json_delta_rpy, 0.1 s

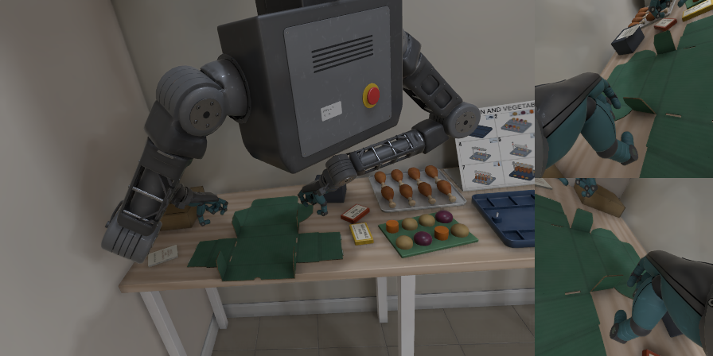R 230 -121 88, 13 1 -99, 99 7 13, 27, tips 16 17 107, 16 76 107, 6 44 74, -10 40 66. L 459 140 88, 1 -12 -99, -5 99 -12, 27, tips 16 -18 107, 16 -76 108, 6 -44 74, -10 -40 66. Base. Camera -523 441 680, 79 -44 -42, -55 -82 -18

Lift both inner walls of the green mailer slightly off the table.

{"right": {"position": {"x": -19.1, "y": -1.9, "z": -8.2}, "rotation": {"roll": -0.3, "pitch": 0.0, "yaw": 1.5}}, "left": {"position": {"x": -0.5, "y": 19.1, "z": -8.0}, "rotation": {"roll": -0.1, "pitch": 0.4, "yaw": -1.9}, "grip": 0.28}}
